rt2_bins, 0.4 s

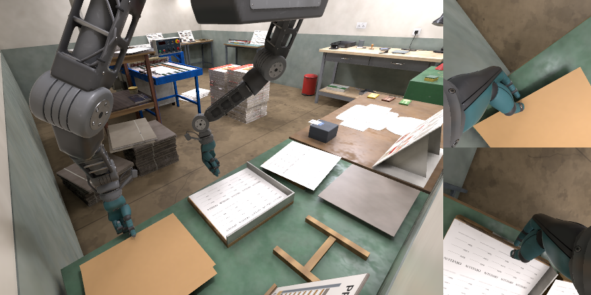R 183 26 880, -83 5 -56, 55 -13 -82, 4, tips 15 33 124, 16 60 126, 7 44 74, -10 40 66. L 141 416 853, -82 3 -57, -57 -5 82, 6, tips 15 -32 124, 16 -61 125, 6 -44 74, -10 -40 66. Base. Camera -438 484 1465, 67 -53 -51, -64 -77 -4

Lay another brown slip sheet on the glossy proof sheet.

0 134 128 128 128 128 128 245 128 128 128 128 128 128 128 128 128 128 128 128 127 132 128 128 128 129 239 128 128 128 128 128 128 128 128 128 128 128 128 128 128 128
